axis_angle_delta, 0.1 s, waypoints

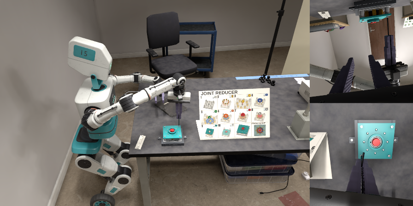R 572 -198 137, 0 0 -100, -98 19 0, 3. L 461 -54 162, 0 -100 0, 100 0 0, 36. Base. Camera 451 -1253 990, -2 82 -57, 100 -2 -6

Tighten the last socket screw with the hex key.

right position: 0.0 0.0 0.2; rotation: 0.00 0.00 -1.00 31.0; gripper: 0.0
left position: 0.1 -0.1 0.0; rotation: 0.48 -0.18 -0.86 0.4
base: 0.0 0.0 0.0
